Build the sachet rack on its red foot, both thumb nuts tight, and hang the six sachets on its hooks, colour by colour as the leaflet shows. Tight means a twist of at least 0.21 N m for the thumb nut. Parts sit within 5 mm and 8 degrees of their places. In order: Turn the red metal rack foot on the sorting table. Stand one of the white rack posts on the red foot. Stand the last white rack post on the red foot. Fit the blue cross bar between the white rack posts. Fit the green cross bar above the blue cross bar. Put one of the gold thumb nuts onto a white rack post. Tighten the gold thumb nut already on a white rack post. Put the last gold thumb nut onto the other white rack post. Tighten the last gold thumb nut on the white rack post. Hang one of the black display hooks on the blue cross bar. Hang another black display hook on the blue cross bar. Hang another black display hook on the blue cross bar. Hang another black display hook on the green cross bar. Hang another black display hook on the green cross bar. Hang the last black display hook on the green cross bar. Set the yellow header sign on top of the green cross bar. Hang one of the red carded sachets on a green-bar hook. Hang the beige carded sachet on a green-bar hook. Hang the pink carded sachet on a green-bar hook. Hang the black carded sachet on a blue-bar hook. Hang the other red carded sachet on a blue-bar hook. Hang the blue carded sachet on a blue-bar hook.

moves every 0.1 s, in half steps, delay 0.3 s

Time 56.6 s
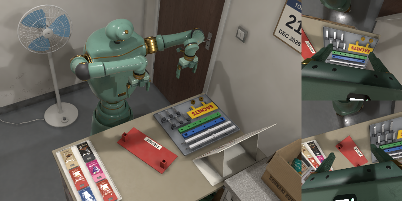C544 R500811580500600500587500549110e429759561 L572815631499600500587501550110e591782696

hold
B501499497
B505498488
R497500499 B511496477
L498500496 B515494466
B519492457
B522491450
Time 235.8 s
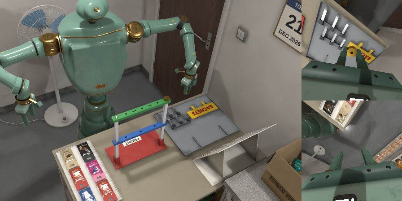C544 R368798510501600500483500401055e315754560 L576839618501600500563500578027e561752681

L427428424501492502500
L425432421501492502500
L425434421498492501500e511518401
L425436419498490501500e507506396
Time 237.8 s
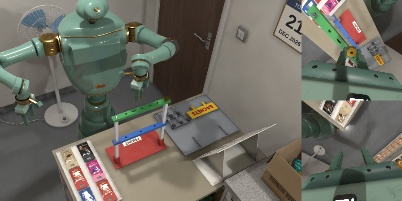C544 R368799510501600500483500401055e315754560 L498775532501600501533499594027e534737591

L444516441498494501500
L470528466498496501500
L491534487
L504524498
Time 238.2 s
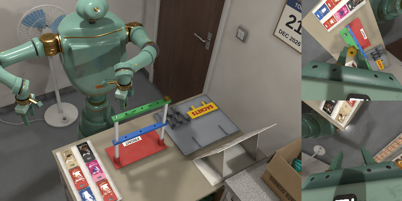C544 R367799509501600500483500401055e315754560 L481774514501600500525499597027e508735579

L505510502498500501500
hold
hold
L490504503
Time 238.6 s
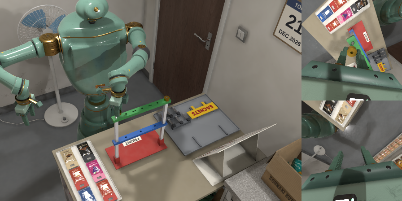C544 R368799510501600500483500401055e315754560 L477780509501600500524500597027e501739576

L482510504
L480512505
L487512504501500502500
L493508504
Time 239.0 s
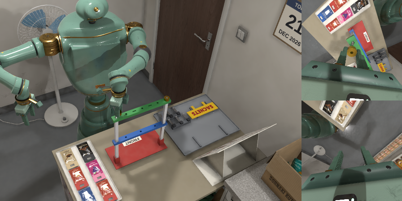C544 R368799510501600500483500401055e315754560 L477780510500600499524501597027e502739576

hold
hold
hold
hold
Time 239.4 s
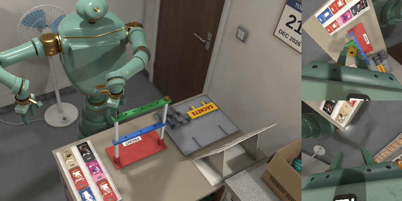C544 R367799510501600500483500401055e315754560 L474783510500600500524500597027e501740576

hold
L503502501
L503504501502502499500
L500506500
L498508501499500498500
L501508502
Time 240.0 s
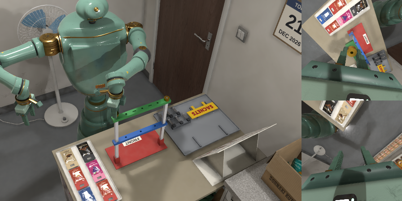C544 R368799510501600500483500401055e315754560 L474783510500600500524500597027e501741576

L501508502
L501508502
L500506500
hold
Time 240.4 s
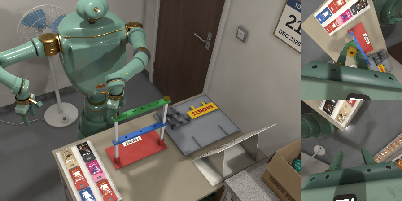C544 R368799510501600500483500401055e315754560 L474785510501600500524500597027e501742576

L498498501
hold
hold
hold
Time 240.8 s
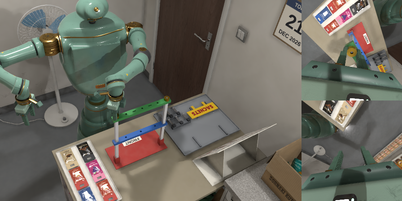C544 R368799510501600500483500401055e315754560 L474786510501600500524500597027e501742576

hold
L500496500
hold
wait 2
L499496503498550501506
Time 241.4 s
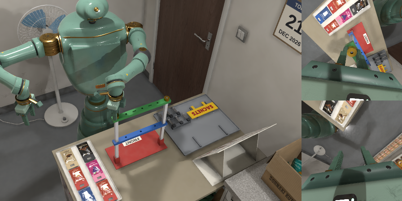C544 R368799510501600500483500401055e315754560 L474786510501600500524500597027e501742576

L499496503500598500500
L500496500500620500500
L500498500500620500500
L499498503500622500500
L499498503500622500500
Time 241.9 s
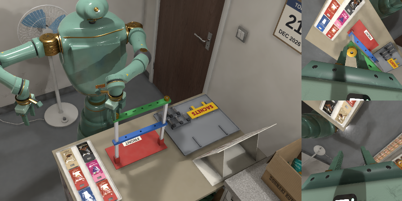C544 R368799509501600500483500401055e315754560 L474786510501600500555500583027e502744575

L501498502500622500500
L501498502499620498500
L499498503499622498500
L498498501499616498500
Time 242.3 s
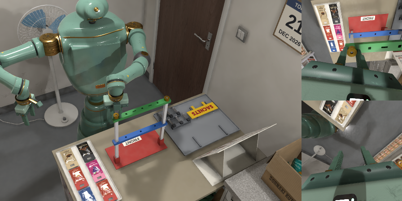C544 R368799509501600500483500401055e315754560 L474786510500600499600500510028e502748575

L500498500499588498500
L501498502499558498500
L501498502499544498500
L501498502499540498500
